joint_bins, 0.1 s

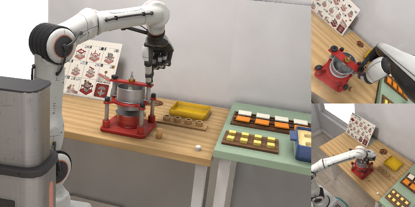R joints 33 -3 88 0 76 -58, 553 -211 223, -1 0 -100, 100 0 -1, 11, tips 21 43 177, 22 87 178, 10 64 90, -14 60 80, -32 60 73. Torso joints 285. Base. Camera -944 -441 596, 95 13 -30, 16 -98 8

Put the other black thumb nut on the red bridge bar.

128 128 128 128 128 128 31 125 128 128 131 128 128 128 128 129 128 128 128 128 128 129 128 128 128 128
